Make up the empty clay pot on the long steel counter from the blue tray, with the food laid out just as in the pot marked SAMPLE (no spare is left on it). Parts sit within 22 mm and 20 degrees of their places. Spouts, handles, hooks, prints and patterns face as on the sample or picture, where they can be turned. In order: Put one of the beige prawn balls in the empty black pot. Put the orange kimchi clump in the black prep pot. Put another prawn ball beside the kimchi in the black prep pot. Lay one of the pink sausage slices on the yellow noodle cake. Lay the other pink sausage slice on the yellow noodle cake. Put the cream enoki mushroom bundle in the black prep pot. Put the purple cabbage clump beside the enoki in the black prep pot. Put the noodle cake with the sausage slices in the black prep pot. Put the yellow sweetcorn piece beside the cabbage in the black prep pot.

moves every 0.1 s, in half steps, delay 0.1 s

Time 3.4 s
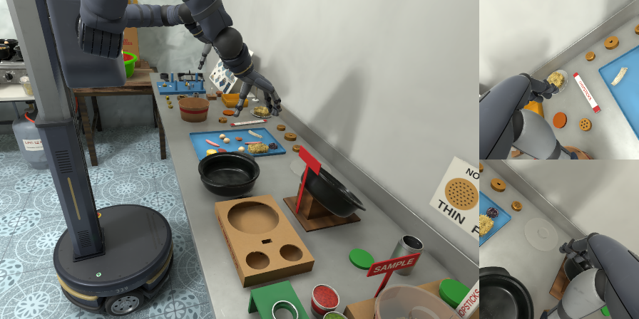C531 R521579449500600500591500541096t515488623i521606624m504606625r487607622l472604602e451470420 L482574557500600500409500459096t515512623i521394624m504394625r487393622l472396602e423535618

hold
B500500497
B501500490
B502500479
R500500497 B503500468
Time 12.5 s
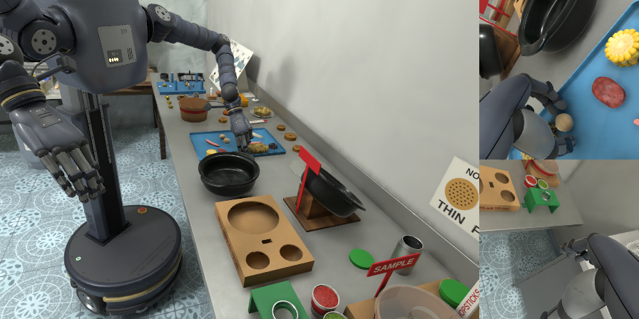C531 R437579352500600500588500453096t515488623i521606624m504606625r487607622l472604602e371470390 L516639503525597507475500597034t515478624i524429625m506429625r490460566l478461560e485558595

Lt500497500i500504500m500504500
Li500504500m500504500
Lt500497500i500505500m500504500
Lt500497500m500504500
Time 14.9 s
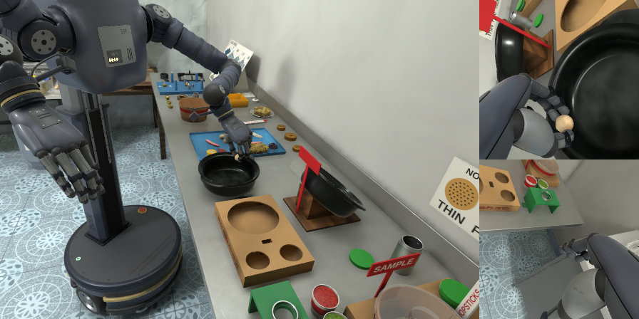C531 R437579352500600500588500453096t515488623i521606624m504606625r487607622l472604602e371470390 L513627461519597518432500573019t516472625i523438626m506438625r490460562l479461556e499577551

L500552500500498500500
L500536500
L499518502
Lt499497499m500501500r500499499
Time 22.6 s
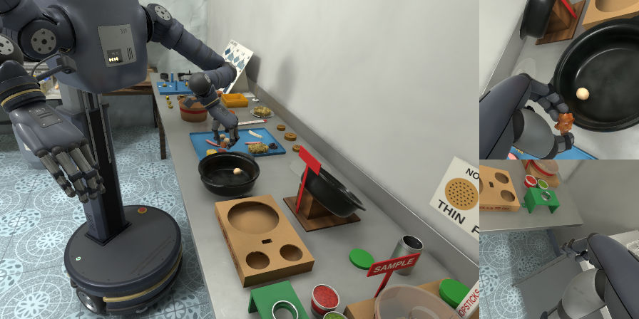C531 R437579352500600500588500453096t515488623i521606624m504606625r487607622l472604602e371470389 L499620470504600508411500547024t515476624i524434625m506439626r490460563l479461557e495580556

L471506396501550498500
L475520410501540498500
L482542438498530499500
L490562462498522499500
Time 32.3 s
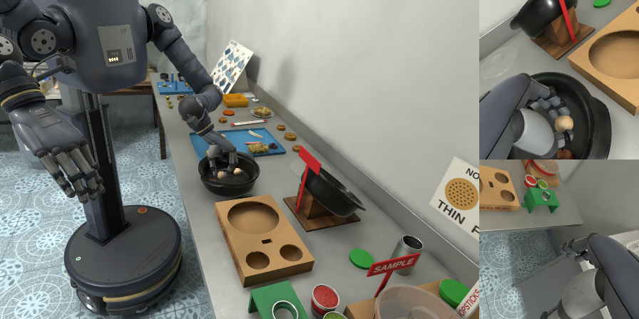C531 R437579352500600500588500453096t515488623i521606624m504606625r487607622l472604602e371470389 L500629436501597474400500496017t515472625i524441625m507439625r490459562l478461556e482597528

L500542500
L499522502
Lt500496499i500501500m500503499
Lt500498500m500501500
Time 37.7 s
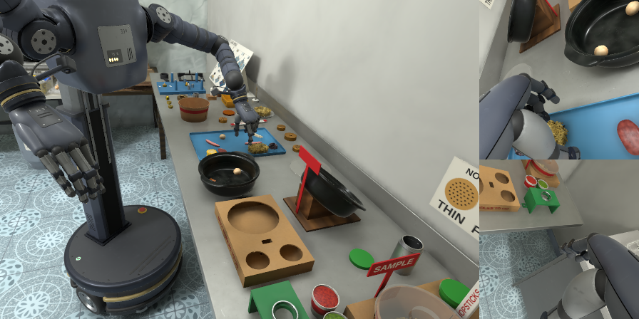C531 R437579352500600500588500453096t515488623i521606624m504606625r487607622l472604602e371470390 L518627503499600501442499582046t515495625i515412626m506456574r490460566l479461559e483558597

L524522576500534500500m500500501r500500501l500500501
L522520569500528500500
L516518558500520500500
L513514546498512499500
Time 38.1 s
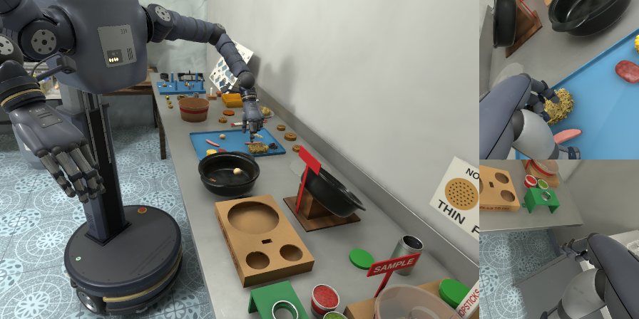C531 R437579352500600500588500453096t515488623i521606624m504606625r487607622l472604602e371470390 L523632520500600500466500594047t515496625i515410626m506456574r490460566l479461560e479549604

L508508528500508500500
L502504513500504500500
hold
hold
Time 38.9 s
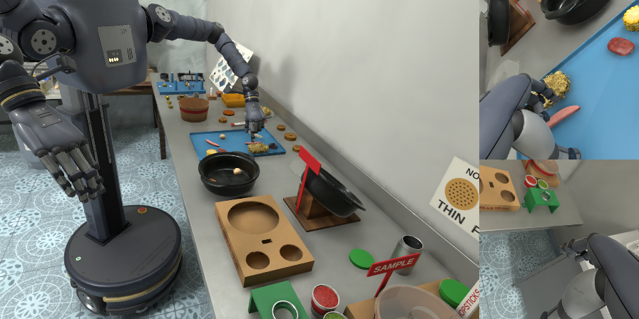C531 R437579352500600500588500453096t515488623i521606624m504606625r487607622l472604602e371470390 L525636526500600500472500596048t515497625i515410626m506456574r490460566l479461560e478548605

L500526500
L500516500
L500504503
L495500512
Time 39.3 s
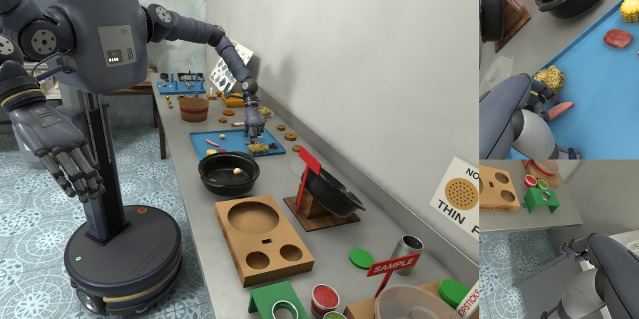C531 R437579352500600500588500453096t515488623i521606624m504606625r487607622l472604602e371470390 L525640526500600500472500596048t515497625i515410626m506456574r490460566l479461560e479551603

L495500522
L492500528
L492500525
L494500516
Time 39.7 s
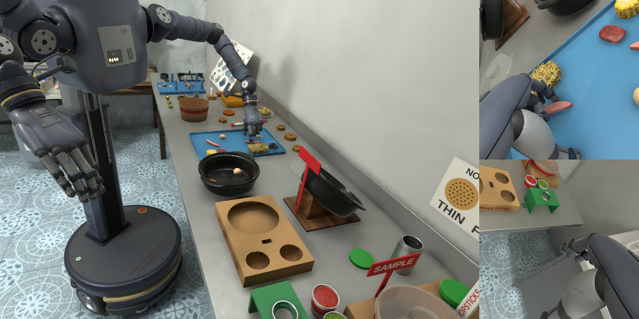C531 R437579352500600500588500453096t515488623i521606624m504606625r487607622l472604602e371470390 L523640531500600500472500596049t515497625i515409626m506456574r490460566l479461560e477549605

L499498504
L503490497
L504480493500502500500t500499499i500503497
L505476488500516500500t501493493i501511484
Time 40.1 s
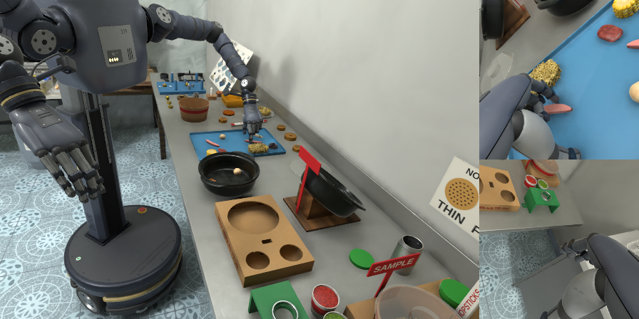C531 R437579352500600500588500453096t515488623i521606624m504606625r487607622l472604602e371470390 L523639532500600500472500596049t515497625i515410625m506456574r490460566l479461560e476547606

L506476484500530500500t501488484i501511482
L507484477500540500500t500490483i501509486
L508492475500544500500t500491488i501509495
L508498478500536500500t501490495i501511499
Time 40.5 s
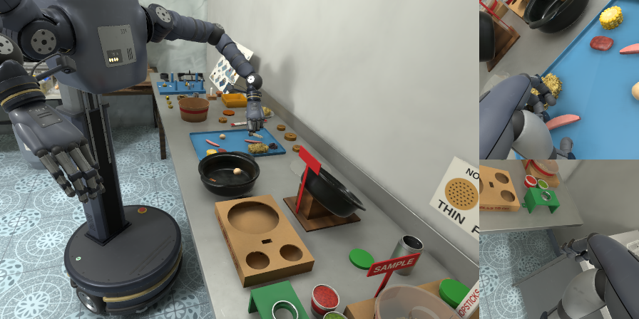C531 R437579352500600500588500453096t515488623i521606624m504606625r487607622l472604602e371470390 L525635528500600500494500600029t516484609i516423608m506456574r490460566l479461560e478549604

L507502482500522500500t501493499i501505500
L503502490500510500500t500497499i500504500
hold
Lt500500499i500502500
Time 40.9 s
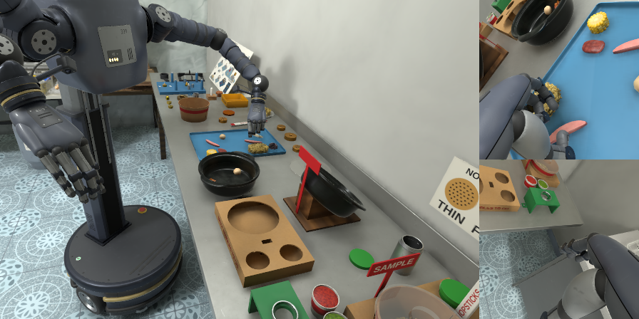C531 R437579352500600500588500453096t515488623i521606624m504606625r487607622l472604602e371470390 L526635525500600500509500600018t517477606i517431607m506456574r490460566l479461560e482553600

Lt501497500
hold
Lt500499501
L500502500t500498500i501504499m500500499r500500499l500500499
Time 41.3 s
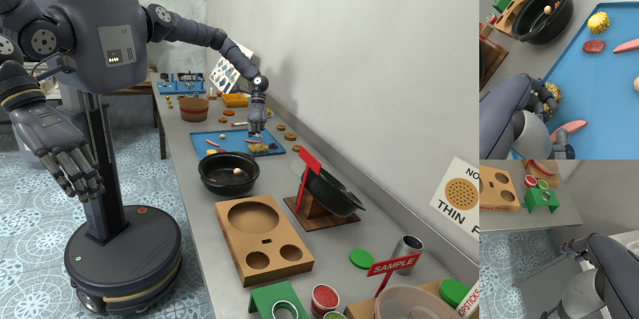C531 R437579352500600500588500453096t515488623i521606624m504606625r487607622l472604602e371470390 L526635525500600500509500600015t517475606i517433608m506456574r490460566l479461560e482553600

L502514501500504500500t499500500i500501500m500500501r500501500l501500500
L502528501500506500500t500497499i500503499m500500499r500500499l500500499
L503536500500506500500t500499500i499498501m500500501r500500501l500500501
L500538500500506500500
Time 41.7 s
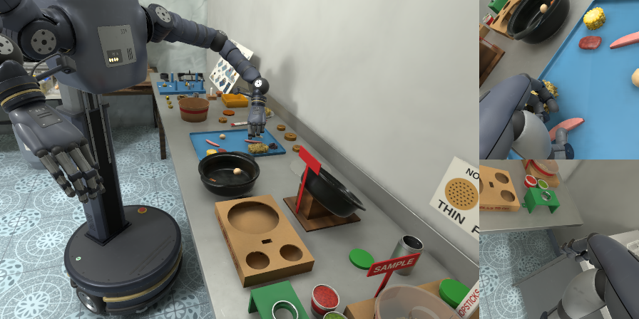C531 R437579352500600500588500453096t515488623i521606624m504606625r487607622l472604602e371470390 L526639525500600500512500599012t517473606i518435607m506456574r490460566l479461559e483555599

L500530500
L500520500t501497500i501504500e507502492
L500512500t501495500i501505500r500500499l500500499e504500495
Li501505500
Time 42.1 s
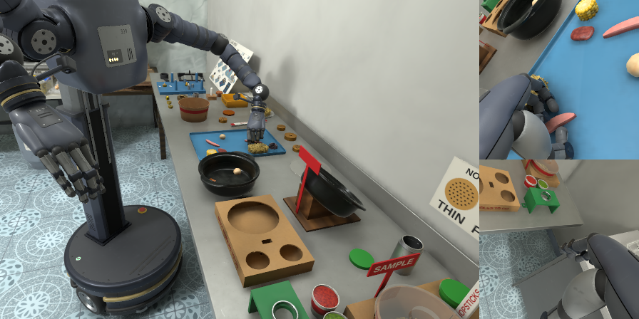C531 R437579352500600500588500453096t515488623i521606624m504606625r487607622l472604602e371470390 L526645525500600500514500599011t517472606i518435608m506456574r490460567l478461560e484558597

Lt500497500i500505500
Li500505500
Li500505500
Lt500498500i501505500
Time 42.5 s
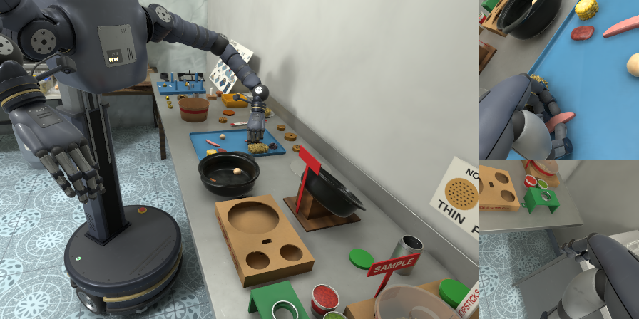C531 R437579352500600500588500453096t515488623i521606624m504606625r487607622l472604602e371470390 L526645525500600500514500599004t518467606i518441608m506456574r490460566l478461559e484558596

Lt500497500i501505500
Lt500499499i500501499m500500499
Lt500498498i500502498m500500497r500500497l501500498
hold
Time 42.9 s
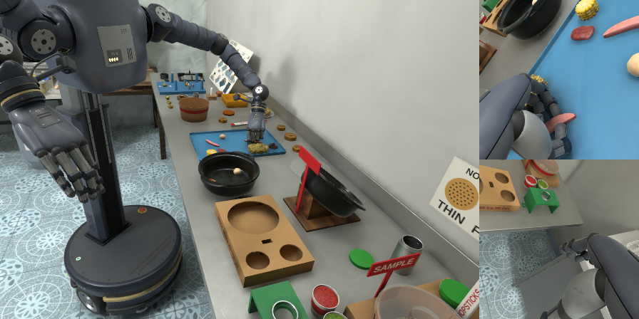C531 R437579352500600500588500453096t515488623i521606624m504606625r487607622l472604602e371470390 L526645525500600500514500599003t517467607i519443608m506456574r490460566l478461559e484558596

L500502500t501496499i501504499m500500497r500500497l501500497
Lm500500497r500500497
L500498500t500497499m500500497l500500498
L500484497
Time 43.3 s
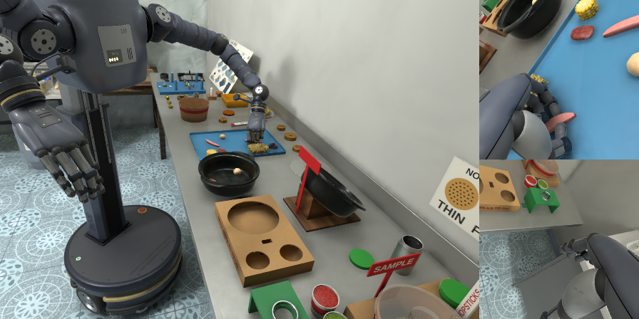C531 R437579352500600500588500453096t515488623i521606624m504606625r487607622l472604602e371470390 L526645525500600500514500599002t518467607i519442608m506456570r490460562l479461556e484558596

L501466493500496500500i500504498m500500497r500499498l500499498
L507456477500478500500
L511458459500460500500
L512468452500450500500
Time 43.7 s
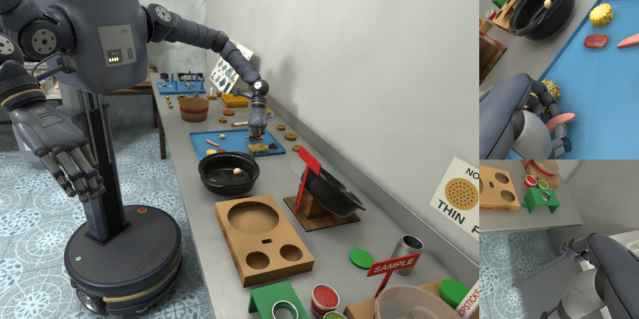C531 R437578352500600500588500453096t515488623i521606624m504606625r487607622l472604602e371470390 L527638522500600500503500600002t518467607i518443608m506456567r490459560l479460554e483556598

L511480454500446500500
L511492457499452502500
L508504462497470500500
L505518473500486500500
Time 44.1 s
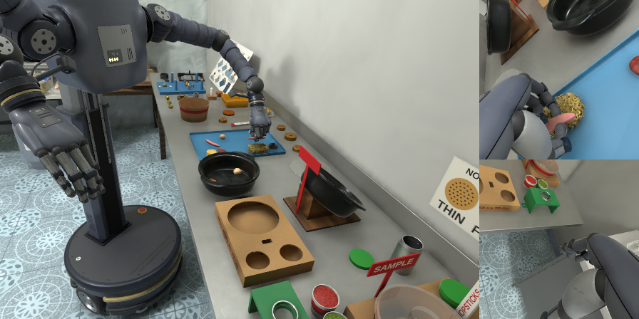C531 R437579352500600500588500453096t515488623i521606624m504606625r487607622l472604602e371470390 L530634512500600500469500595002t518467607i518443608m506456566r491459559l479460554e485554597

L502526486500494500500
L501526496
L502516501
hold
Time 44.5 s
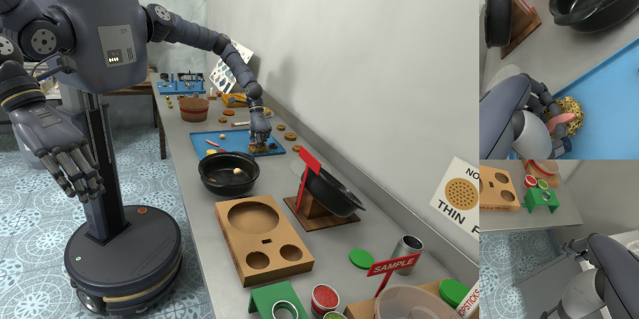C531 R437579352500600500588500453096t515488623i521606624m504606625r487607622l472604602e371470390 L530639509500600500465500594002t518467607i518443608m506456566r491459559l479460554e486558594

hold
Li501503498r499499499
Lt500498499i500502499
Lt500501500i500499500r500501500
Lt500502500i500498500r501501501
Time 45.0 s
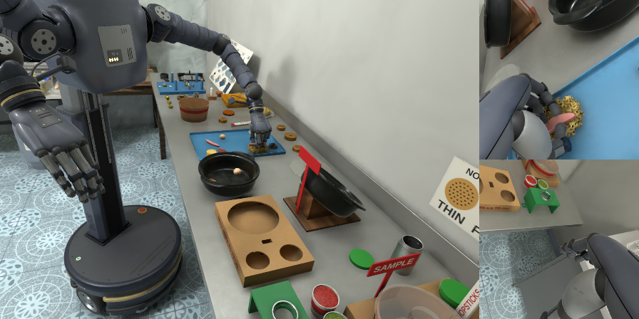C531 R437579352500600500588500453096t515488623i521606624m504606625r487607622l472604602e371470390 L531639509500600500465500594002t518467607i518443608m506456566r490459559l479460554e486558594

Lt500504501i500497500
Lt500504500i499497500
Lt500501500i499496500m500500503r500500502l500500502
Lt500499500
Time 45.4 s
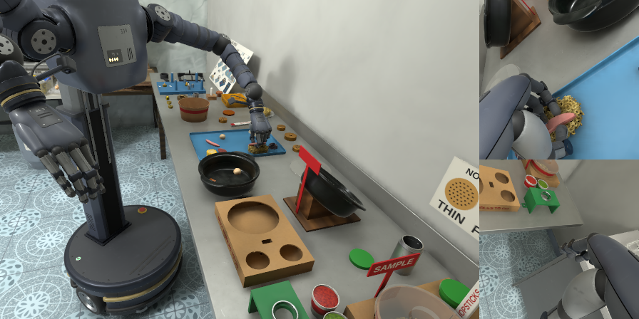C531 R437579352500600500588500453096t515488623i521606624m504606625r487607622l472604602e371470390 L531639509500600500465500594007t518470607i518440608m506456566r491460560l479460554e486558594

Lt500498500m500500503
L497486500r499500501l500501501
L494468500
L480464502500506500500m500500502r500500502l500500501
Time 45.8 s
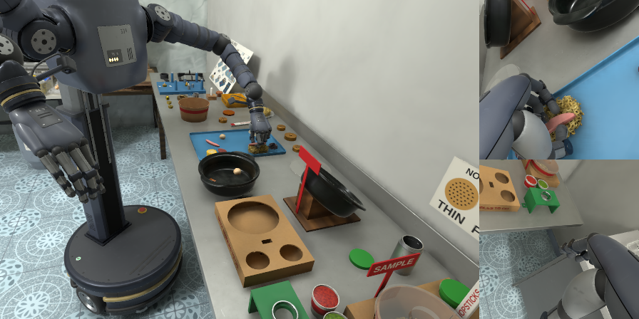C531 R437579352500600500588500453096t515488623i521606624m504606625r487607622l472604602e371470390 L530639509500600500465500594008t518469607i518437608m506456570r491460562l478460556e486558594

L461476503500514500500t500502499i500499499r500500502l500500502
L435492502500536500500t500503499i500497499m500500502r500500502
L412504504500562500500m500500502r500500502l501501502
L402510503500582500500m500500502r500500502
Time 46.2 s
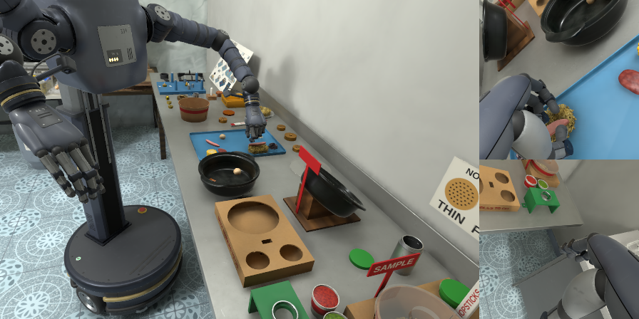C531 R437579352500600500588500453096t515488623i521606624m504606625r487607622l472604602e371470390 L522633510500600500477500597009t518471606i518436608m506457571r490460564l478460558e484554598

L404512505500588500500m500500502e507504492
L410512504499582502500l500500501
L415510504499570502500
L426510503502552501500
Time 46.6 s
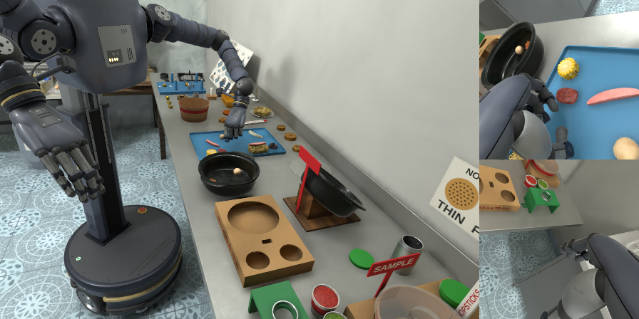C531 R437579352500600500588500453096t515488623i521606624m504606625r487607622l472604602e371470390 L502636510501600500536500593012t518472606i518434607m506457574r490460566l479461559e484555597

L445508503502532501500
L467504501500514500500
L486502501
hold
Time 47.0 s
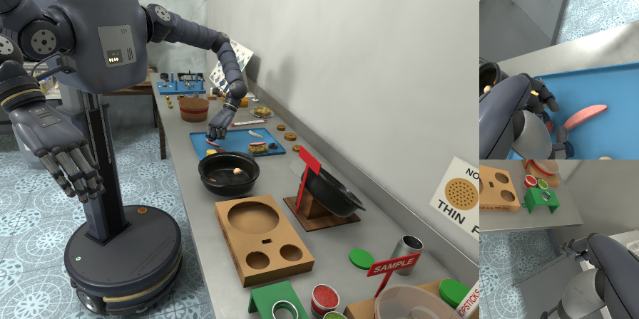C531 R437579352500600500588500453096t515488623i521606624m504606625r487607622l472604602e371470390 L490637511500600500559500580012t518472606i518434607m506457574r490460566l479461560e485557596

L502500501502500501500
hold
hold
L497518500500504500500
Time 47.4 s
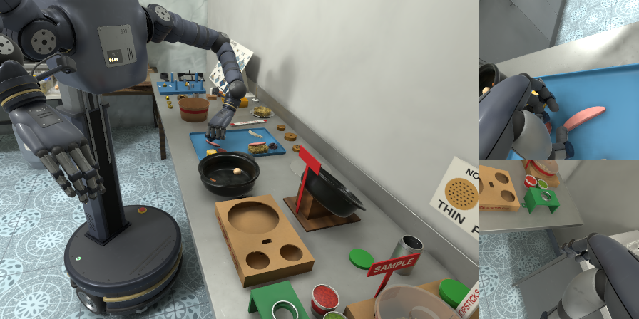C531 R437579352500600500588500453096t515488623i521606624m504606625r487607622l472604602e371470390 L490637511500600500560500580012t518472606i518434607m506457574r490460566l479461560e485557596

L496536502498508499500
L497538500
L500528500500502500500t500496500i500504500
L500516500t500495500
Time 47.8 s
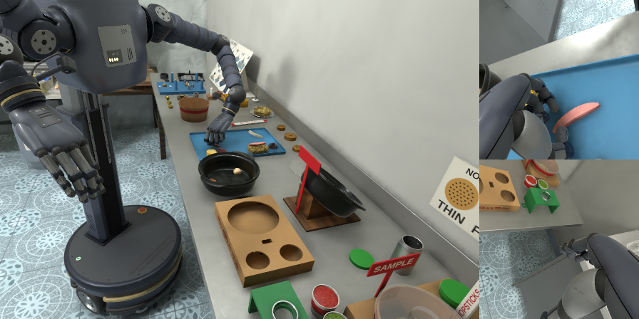C531 R437579352500600500588500453096t515488623i521606624m504606625r487607622l472604602e371470390 L489643511500600500562500578012t518472606i518434607m506457574r490460566l479461560e485559595

L500508500i500504500
Li501505500
hold
Lt500499500i501504500
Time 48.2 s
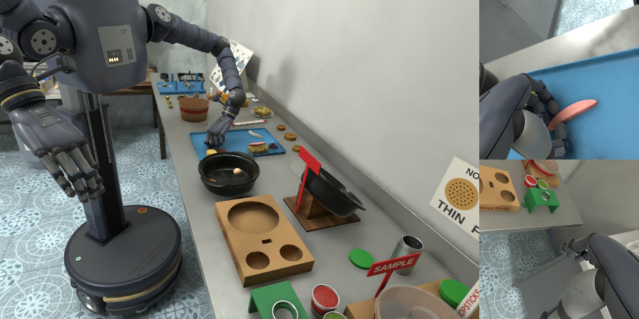C531 R437579352500600500588500453096t515488623i521606624m504606625r487607622l472604602e371470390 L489645511500600500563500578005t518467606i518438607m506457574r490460566l479461560e485561594

Lt500498500i500504500
Lt500497500i500504501
Lt500501500i499500500
Lt500499499i500501499m500500498r500500498l500500498
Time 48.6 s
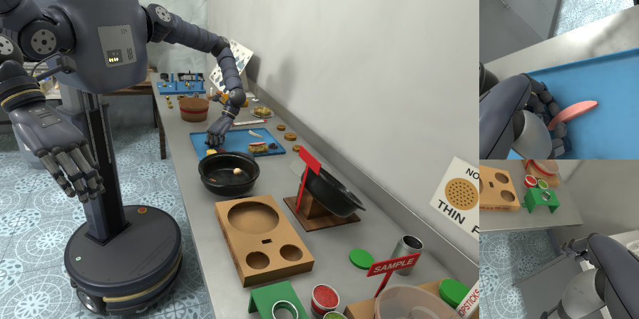C531 R437579352500600500588500453096t515488623i521606624m504606625r487607622l472604602e371470390 L489645511500600500563500578002t517466607i518442608m506457574r490460566l479461560e485561594

Lm500500497r500500497l501500497
Lt500497498i500503499m500500497
Lm500500497r500500497l501499497
L500498500t500498499m500500497r500500497
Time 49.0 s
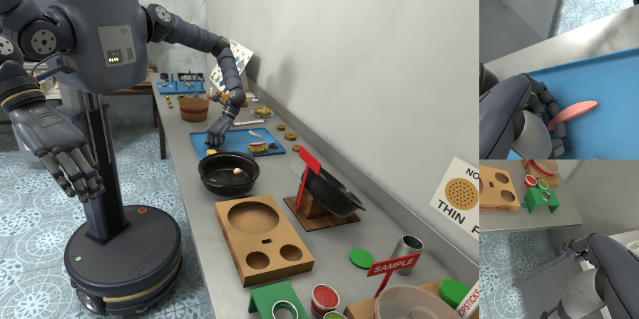C531 R437579352500600500588500453096t515488623i521606624m504606625r487607622l472604602e371470390 L489645511500600500563500578002t517466606i518442607m506457571r490460563l479461557e485561594

L502482501m500500497
L507466501m500500497r500499498l500499498
L525460498501492498500
L546466495504482498500t500499500r499499499
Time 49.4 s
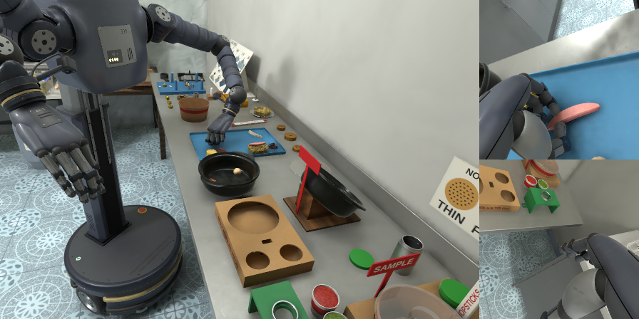C531 R437579352500600500588500453096t515488623i521606624m504606625r487607622l472604602e371470390 L490641511500600500563500578001t517466606i518442608m507456568r491460560l479460555e485559595

L573476491511460493500
L591484489518440492500m500500501l500500501
L600486488522426493500r500500501
L597488488524420494500e524492475
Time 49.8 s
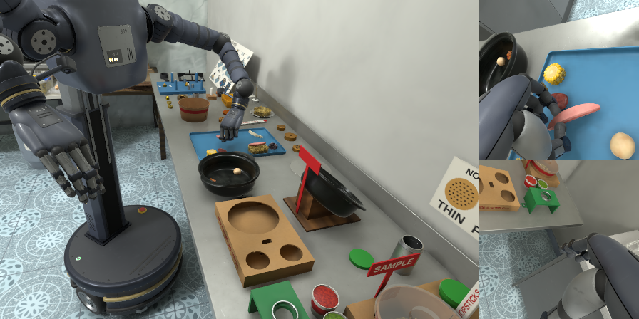C531 R437579352500600500588500453096t515488623i521606624m504606625r487607622l472604602e371470390 L504636510503600508539491592002t517466606i518442608m507456567r490459560l479459554e487557594

L597488488525418498500
L600488488526422501500
L596492490521434503500t500498499
L586498492514450502500r500500499
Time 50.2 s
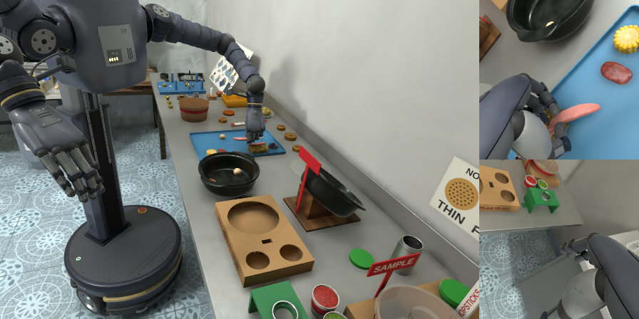C531 R437579352500600500588500453096t515488623i521606624m504606625r487607622l472604602e371470389 L525633509494596526483473595002t517466606i518442608m507457567r490459561l478459555e492557587

L563512494510470501500t501497499i501503499m500499499l500500499
L539524497r500499499
L517530499501498498500
L504528501t500498499
